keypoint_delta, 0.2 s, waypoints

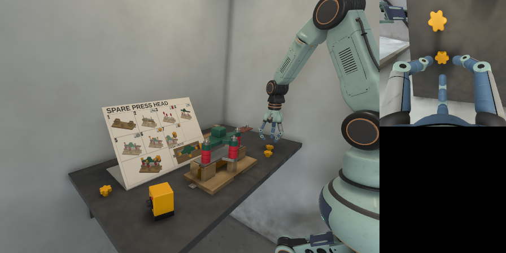R 414 325 888, 0 100 -1, -45 1 89, 45, tips 0 -31 147, 27 16 147, -26 15 146. Base. Camera 391, 0 29 96, 100 -1 0

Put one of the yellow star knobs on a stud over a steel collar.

R502528500503501496498501503t500499500i500500500m500500500 B500500500
